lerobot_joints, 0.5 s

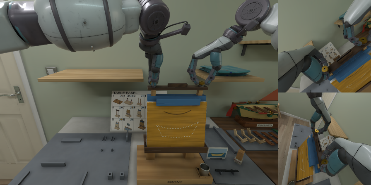R joints 140 55 -83 89 111 -78 -15, 758 -260 1255, 0 -3 -100, 59 81 -2, 19, tips 21 38 153, 33 76 154, 9 80 154. L joints 147 25 -90 96 79 -83 67, 757 -59 1251, 2 2 -100, -100 10 -2, 19, tips 23 -38 153, 33 -79 155, 9 -76 155. Torso joints 397. Base. Head 0 20. Camera 242 0 1389, 94 0 -34, 0 -100 0
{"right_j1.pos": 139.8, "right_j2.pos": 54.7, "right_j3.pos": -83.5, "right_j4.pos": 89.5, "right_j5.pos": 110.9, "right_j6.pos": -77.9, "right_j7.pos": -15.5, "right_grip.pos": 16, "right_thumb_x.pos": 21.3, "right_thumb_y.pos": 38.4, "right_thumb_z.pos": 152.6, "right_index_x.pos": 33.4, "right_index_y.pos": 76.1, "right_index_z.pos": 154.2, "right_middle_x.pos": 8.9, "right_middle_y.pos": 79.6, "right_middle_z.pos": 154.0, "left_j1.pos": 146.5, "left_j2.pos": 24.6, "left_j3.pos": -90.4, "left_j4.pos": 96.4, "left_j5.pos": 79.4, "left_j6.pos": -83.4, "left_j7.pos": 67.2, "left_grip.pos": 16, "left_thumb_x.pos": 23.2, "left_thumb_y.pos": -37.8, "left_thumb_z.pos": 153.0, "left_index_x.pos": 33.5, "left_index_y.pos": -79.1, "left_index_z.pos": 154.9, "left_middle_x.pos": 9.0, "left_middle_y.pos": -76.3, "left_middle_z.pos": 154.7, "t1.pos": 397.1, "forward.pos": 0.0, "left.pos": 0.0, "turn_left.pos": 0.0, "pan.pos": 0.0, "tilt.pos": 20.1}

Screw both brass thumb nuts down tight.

{"right_j1.pos": 148.4, "right_j2.pos": 55.0, "right_j3.pos": -92.6, "right_j4.pos": 102.5, "right_j5.pos": 83.3, "right_j6.pos": -81.1, "right_j7.pos": 45.4, "right_grip.pos": 3, "right_thumb_x.pos": 23.2, "right_thumb_y.pos": 56.2, "right_thumb_z.pos": 147.6, "right_index_x.pos": 32.1, "right_index_y.pos": 68.9, "right_index_z.pos": 152.0, "right_middle_x.pos": 8.5, "right_middle_y.pos": 71.0, "right_middle_z.pos": 150.9, "left_j1.pos": 135.5, "left_j2.pos": 28.6, "left_j3.pos": -78.2, "left_j4.pos": 89.4, "left_j5.pos": 98.3, "left_j6.pos": -71.7, "left_j7.pos": 7.0, "left_grip.pos": 4, "left_thumb_x.pos": 23.7, "left_thumb_y.pos": -56.9, "left_thumb_z.pos": 147.6, "left_index_x.pos": 31.8, "left_index_y.pos": -67.2, "left_index_z.pos": 151.5, "left_middle_x.pos": 8.3, "left_middle_y.pos": -68.1, "left_middle_z.pos": 151.0, "t1.pos": 397.6, "forward.pos": 0.1, "left.pos": 0.0, "turn_left.pos": 0.0, "pan.pos": -0.1, "tilt.pos": 20.1}
